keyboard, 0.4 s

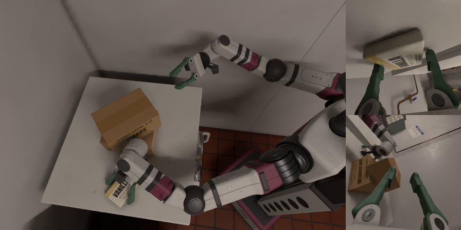R -1 612 454, -67 -12 -73, -35 -82 45, 36. L -221 832 109, -39 77 -50, 79 0 -61, 100. Camera 1700, -2 89 46, 100 3 0

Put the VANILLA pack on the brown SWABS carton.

L> x30
